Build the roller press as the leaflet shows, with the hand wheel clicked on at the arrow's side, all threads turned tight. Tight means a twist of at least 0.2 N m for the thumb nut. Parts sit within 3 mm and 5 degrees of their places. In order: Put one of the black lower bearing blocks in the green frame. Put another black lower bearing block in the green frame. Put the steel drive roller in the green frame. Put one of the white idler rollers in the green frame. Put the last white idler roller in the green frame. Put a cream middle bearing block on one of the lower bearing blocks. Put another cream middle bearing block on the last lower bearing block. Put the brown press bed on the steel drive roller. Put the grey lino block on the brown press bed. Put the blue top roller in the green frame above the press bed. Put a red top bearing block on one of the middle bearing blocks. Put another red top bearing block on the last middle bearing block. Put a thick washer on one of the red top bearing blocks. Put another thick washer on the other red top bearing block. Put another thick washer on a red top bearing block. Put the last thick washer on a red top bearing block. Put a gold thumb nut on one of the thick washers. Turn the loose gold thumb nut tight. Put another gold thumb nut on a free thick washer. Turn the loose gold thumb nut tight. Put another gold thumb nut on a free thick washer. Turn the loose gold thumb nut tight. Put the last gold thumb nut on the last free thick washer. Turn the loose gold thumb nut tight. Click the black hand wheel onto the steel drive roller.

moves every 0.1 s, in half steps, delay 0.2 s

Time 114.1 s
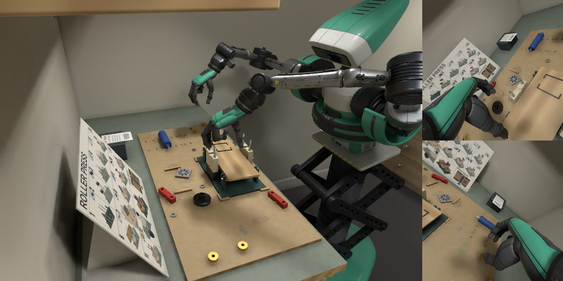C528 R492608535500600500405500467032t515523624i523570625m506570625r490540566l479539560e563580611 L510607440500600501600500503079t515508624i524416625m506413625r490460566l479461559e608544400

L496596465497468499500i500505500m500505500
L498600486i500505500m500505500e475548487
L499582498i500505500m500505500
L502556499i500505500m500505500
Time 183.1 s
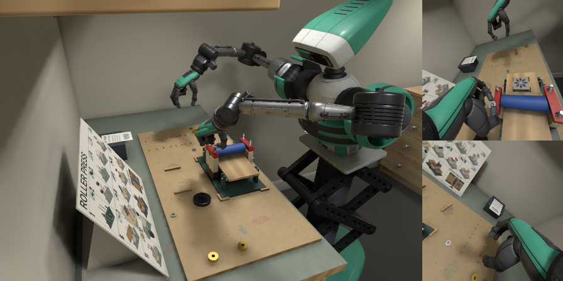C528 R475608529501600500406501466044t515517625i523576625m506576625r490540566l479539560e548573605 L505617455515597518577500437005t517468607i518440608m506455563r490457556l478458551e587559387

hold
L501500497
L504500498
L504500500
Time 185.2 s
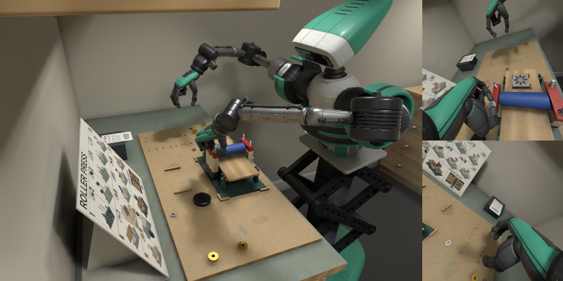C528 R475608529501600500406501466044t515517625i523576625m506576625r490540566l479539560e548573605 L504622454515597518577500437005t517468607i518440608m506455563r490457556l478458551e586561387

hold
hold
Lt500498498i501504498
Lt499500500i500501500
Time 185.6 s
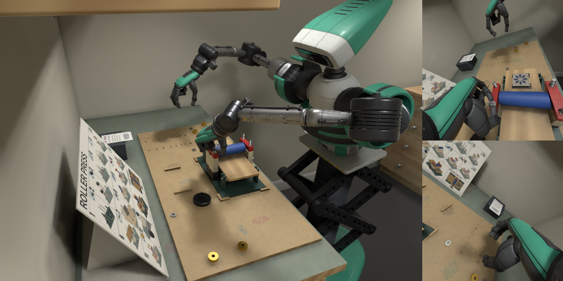C528 R475608529501600500406501466044t515517625i523576625m506576625r490540566l479539560e548573605 L504622454515597518577500437005t518467606i518440609m506455563r490457556l478458551e586561387

Lt500501500i500499500
Lt500502500i500498500
Lt500503500i499497500
Lt500506500i499493499m500501503r500501502l500501501
Lt500504500i499495499m500501506r501503504l501503503
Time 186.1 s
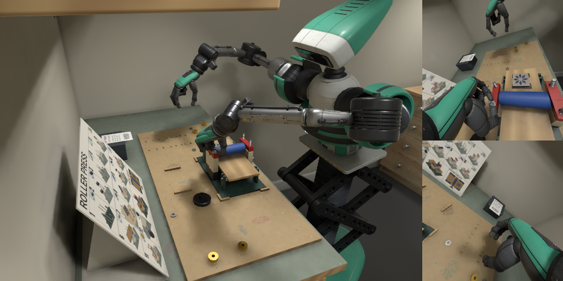C528 R475608529501600500406501466044t515517625i523576625m506576625r490540566l479539560e548573605 L504622454515597518577500437005t517468606i518440609m506455563r490457556l478458551e586561387

Lt500502500r500502506l501502505
Lm500500506r500501503l501501503
Lm500500506r500500502l500500502
Lr500500502l500500502
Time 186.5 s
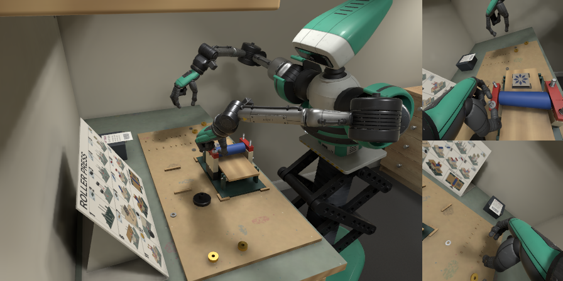C528 R475608529501600500406501466044t515517625i523576625m506576625r490540566l479539560e548573605 L504622454515597518577500437013t517473606i517433608m506456568r490460560l479461554e586561387

hold
L500490500r500500502
L499472498r500500502l501500502e503488503
L488470483500482500500t500502500i500498500r500500502e512478502
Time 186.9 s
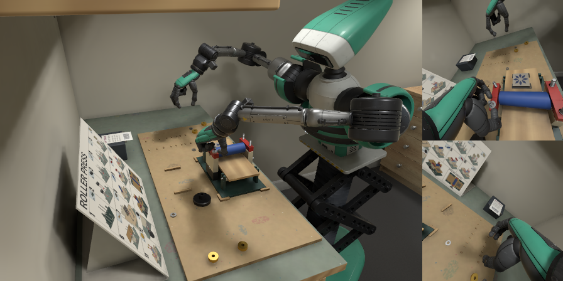C528 R475608529501600500406501466044t515517625i523576625m506576625r490540566l479539560e548573605 L504622454515597518577500437013t517473606i517433608m506456574r490460563l478461557e586561387

L470492454500454500500r500500502e519466503
L454520433500432500500l500500501e516466506
L447538422500422500500e508476508
L447550421500420500500e497490508
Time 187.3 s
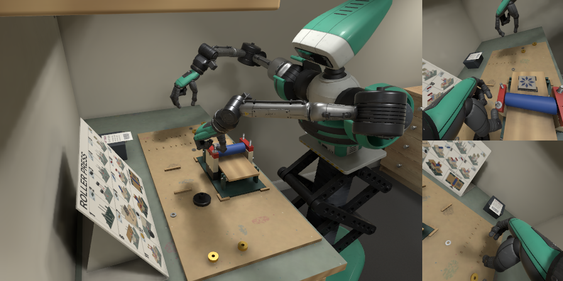C528 R475608529501600500406501466044t515517625i523576625m506576625r490540566l479539560e548573605 L501619450513597520586500448015t517474606i517432608m506456574r490460565l479461559e588557387

L445552421501420502500e487500510
L446554423499418503500e475520508
L444554424498418501500e467540505
L441552423498418501500e458562503
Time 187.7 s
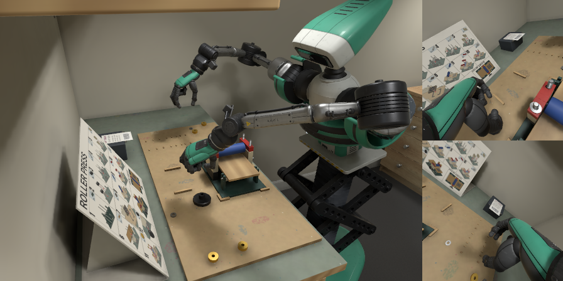C528 R475608529501600500406501466044t515517625i523576625m506576625r490540566l479539560e548573605 L490628434500597525600499502016t517475606i517431608m506456574r490460566l479461560e588555389

L441552423498418501500e452562516
L451550432498426501500e450544530
L461534449497444503500
L478520468497464503500
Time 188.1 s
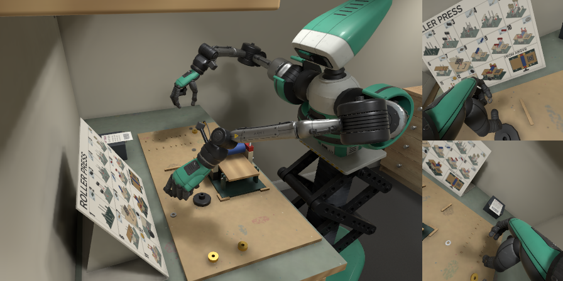C528 R475608529501600500406501466044t515517625i523576625m506576625r490540566l479539560e548574605 L478639418487597520583499556016t517475606i517431608m506456574r490460566l479461560e580566390

L492512486498484501500
hold
hold
hold
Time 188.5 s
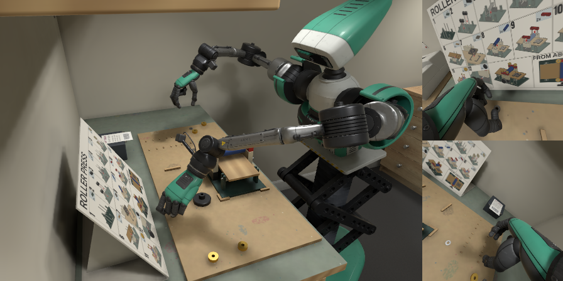C528 R475608529501600500406501466044t515517625i523576625m506576625r490540566l479539560e548574605 L473644410481597515564500577016t517475606i517431608m506456574r490460566l479461560e574569394

L499514503
L500528504
L501534502502500499500
L500528500
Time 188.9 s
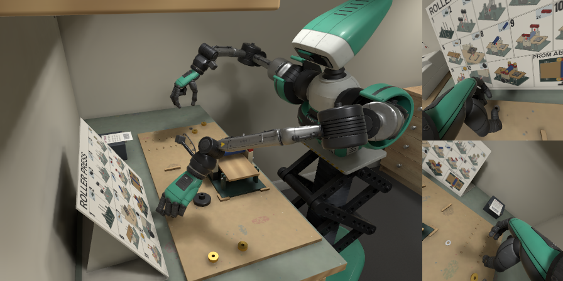C528 R475608529501600500406501466044t515517625i523576625m506576625r490540566l479539560e548574605 L473645410481597515564501577016t517475606i517431608m506456574r490460566l479461560e574570395

L502518499
hold
hold
hold
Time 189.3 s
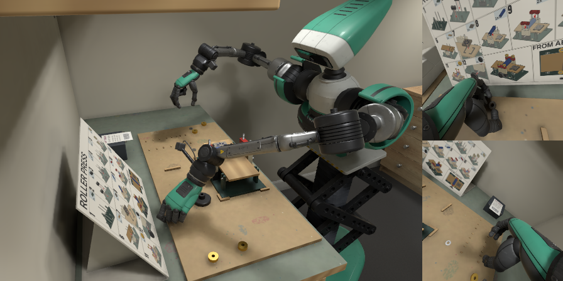C528 R475608529501600500406501466044t515517625i523576625m506576625r490540566l479539560e548574605 L473651410482597516564500577016t517475606i517431608m506456574r490460566l479461560e573573395

L500500500
L498502501
Lt500495500i500505500
hold
Li500505500
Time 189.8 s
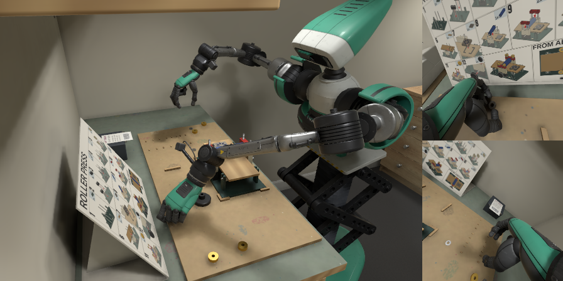C528 R475608529501600500406501466044t515517625i523576625m506576625r490540566l479539560e548574605 L473651410482597516564500577016t517475606i517431608m506456574r490460566l479461560e573573395

Lt500498500i501505500
Li501505500
Lt500499500i501505500
Lt500497500i500505500
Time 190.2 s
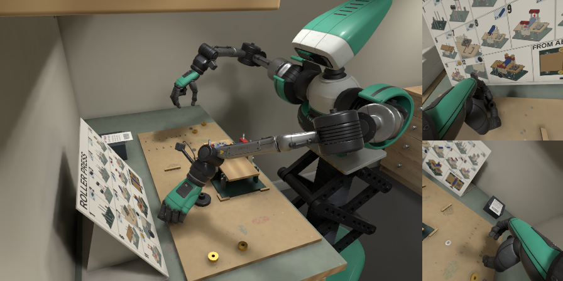C528 R475608529501600500406501466044t515517625i523576625m506576625r490540566l479539560e548574605 L473651410482597516564500577008t517470606i518438608m506456574r490460566l479461560e573573395

Lt500496500i500505500
Lt500500499i500501499
L502504499t501497498i501504497m500500499r500500499l500500499
L500504500t501495497i502506496m500500497r500500497l501500497
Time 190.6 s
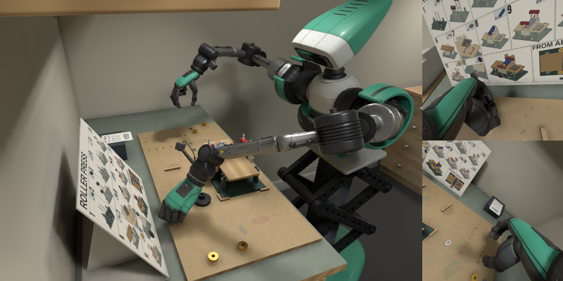C528 R475608529501600500406501466044t515517625i523576625m506576625r490540566l479539560e548574605 L473651410482597516564500577005t517469607i518441609m506456574r490460566l479461560e573573395

L500502500t500494497
L500504500i501506497m500500497r500500497
Lm500500497r500500497l501500497
Lm500500497
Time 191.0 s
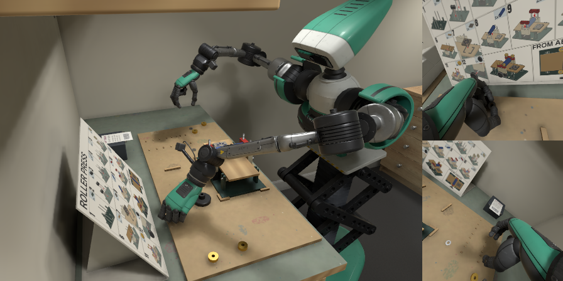C528 R475608529501600500406501466044t515517625i523576625m506576625r490540566l479539560e548574605 L473652410482597516564500577005t518468607i519441608m506456571r490460563l479461557e573573395

Lm500500497r500500497
L500504500m500500497r500500497l500500498
hold
Lm500500497r500499497l500499498
